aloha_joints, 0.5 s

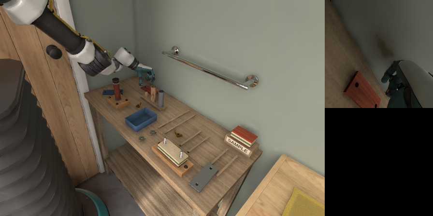R joints 16 34 45 -14 -67 56, 313 -674 38, -45 -16 -88, 32 -95 1, 34, tips 15 13 109, 15 81 110, 6 44 74, -10 40 66, -21 39 59. Torso joints 429. Base. Camera -576 -290 572, 71 -39 -59, -45 -89 4
[0.287, 0.600, 0.781, -0.246, -1.162, 0.985, 0.35, 0.015, 0.013, 0.109, 0.015, 0.081, 0.110, 0.006, 0.044, 0.074, -0.010, 0.040, 0.066, -0.021, 0.039, 0.059, 0.429, 0.000, 0.000, 0.000]

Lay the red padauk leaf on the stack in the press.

[0.334, 0.576, 0.665, -0.294, -1.083, 1.015, 0.36, 0.015, 0.013, 0.109, 0.015, 0.081, 0.110, 0.006, 0.044, 0.074, -0.010, 0.040, 0.066, -0.021, 0.039, 0.059, 0.429, 0.000, 0.000, 0.001]
